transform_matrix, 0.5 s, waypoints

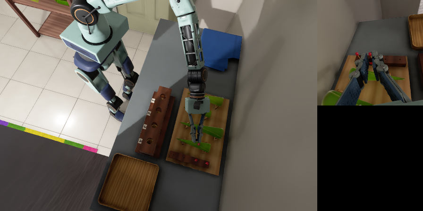R 685 -199 174, 45 -72 -53, -85 -53 -1, 10. Base. Camera 577 -415 950, -14 32 -94, 87 49 4
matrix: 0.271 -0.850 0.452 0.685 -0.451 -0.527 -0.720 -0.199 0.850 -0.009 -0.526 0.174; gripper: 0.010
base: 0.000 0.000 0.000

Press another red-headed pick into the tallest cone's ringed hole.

matrix: 0.305 -0.824 0.478 0.686 -0.443 -0.567 -0.694 -0.121 0.843 0.000 -0.538 0.164; gripper: 0.000
base: 0.000 0.001 0.000
